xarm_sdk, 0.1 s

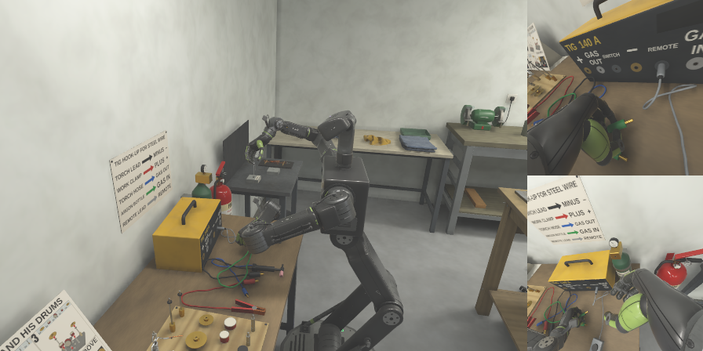R 432 -255 352, -7 73 -67, 95 -16 -27, 32, tips 15 23 124, 21 70 125, 4 70 126, -13 71 122, -27 72 109. L 431 8 28, 16 -18 -97, -75 -66 0, 3, tips 18 -33 107, 18 -55 109, 7 -45 62, -10 -43 56, -22 -42 51. Base. Camera 151 1381 947, 13 -92 -38, -99 -14 1
right.set_servo_cartesian([431.6, -254.6, 351.6, -158.4, -43.5, 65.2])
right.set_gripper_position(280)
right.move_thumb(15.3, 23.4, 124.4)
right.move_index(20.7, 70.0, 125.2)
right.move_middle(3.8, 70.1, 125.5)
right.move_ring(-12.7, 70.6, 121.7)
right.move_little(-27.3, 72.5, 109.4)
left.set_servo_cartesian([431.4, 7.9, 28.3, -179.8, -14.3, -49.0])
left.set_gripper_position(23)
left.move_thumb(17.6, -32.5, 107.0)
left.move_index(18.5, -55.3, 109.3)
left.move_middle(6.5, -44.8, 62.3)
left.move_ring(-9.7, -43.1, 55.9)
left.move_little(-21.7, -41.7, 50.6)
base.move(0.0, 0.0, 0.0)

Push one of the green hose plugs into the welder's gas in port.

right.set_servo_cartesian([431.6, -254.8, 351.5, -158.4, -43.5, 65.2])
right.move_thumb(15.3, 22.9, 124.4)
right.move_ring(-12.7, 70.6, 121.1)
right.move_little(-27.3, 72.1, 109.4)
left.set_servo_cartesian([431.4, 7.8, 28.4, -179.8, -14.2, -48.9])
left.set_gripper_position(0)
left.move_thumb(18.2, -40.6, 102.0)
left.move_index(22.5, -39.3, 97.3)
left.move_middle(6.5, -44.8, 62.4)
left.move_ring(-9.9, -43.1, 55.8)
left.move_little(-21.3, -41.7, 50.8)
base.move(-0.1, -0.1, 0.0)
